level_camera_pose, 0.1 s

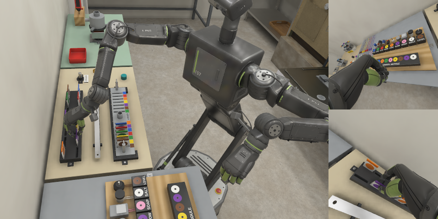R -295 876 774, 0 100 0, -98 0 -19, 3, tips 16 37 124, 24 56 125, 6 55 125, -10 40 66, -21 39 60. L 275 741 501, -1 100 0, 75 1 66, 0, tips 15 -42 124, 24 -50 125, 6 -50 125, -10 -42 60, -22 -40 55. Base. Camera 947, 6 67 74, 100 -9 0
R426719443500600500402500481003t500500500i500500500m500500500r500500500l500500500 L569685375499600500575501566000t500500500i500500500m500500500r500500500l500500500 B500500500

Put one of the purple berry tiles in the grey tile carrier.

R426719443500600500402500481000t500501500i500495500m500498500 Lt500498499i499501500m500501499
